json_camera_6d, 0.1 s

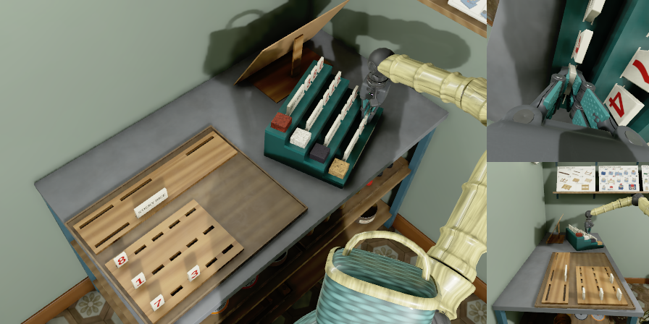R 426 -166 1731, 2 60 80, -88 -37 30, 8. Base. Camera 1337, 0 -60 -80
{"arm": {"position": [0.426, -0.166, 1.731], "rotation": [-0.480, 0.705, -0.521, -0.877, -0.374, 0.302], "gripper": 0.008}, "base": [0.000, 0.000, 0.000]}

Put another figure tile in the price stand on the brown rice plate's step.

{"arm": {"position": [0.427, -0.165, 1.732], "rotation": [-0.479, 0.704, -0.523, -0.877, -0.374, 0.301], "gripper": 0.022}, "base": [0.000, 0.000, 0.000]}
